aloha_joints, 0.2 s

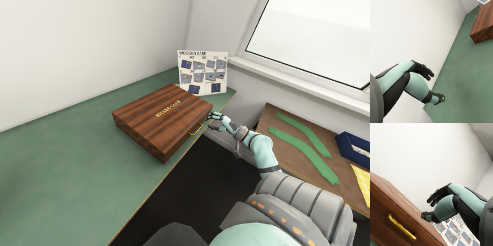R joints -21 24 46 131 120 -45 -42, 369 -422 147, 79 21 -57, 55 15 82, 24, tips 12 21 105, 18 58 105, 4 58 105. L joints 40 63 16 131 106 -112 61, 482 283 261, 25 -9 -96, -91 33 -26, 49, tips 12 -8 105, 18 -70 105, 3 -70 105. Torso joints 152. Base. Head -41 35. Camera 187 -57 505, 46 -54 -71, -63 -76 16
[0.702, 1.099, 0.284, 2.280, 1.844, -1.947, 1.069, 0.60, 0.012, -0.008, 0.105, 0.018, -0.070, 0.105, 0.003, -0.070, 0.105, -0.365, 0.416, 0.809, 2.291, 2.099, -0.793, -0.737, 0.30, 0.012, 0.021, 0.105, 0.018, 0.058, 0.105, 0.004, 0.058, 0.105, 0.152, 0.000, 0.000, 0.000, -0.710, 0.607]

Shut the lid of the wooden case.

done
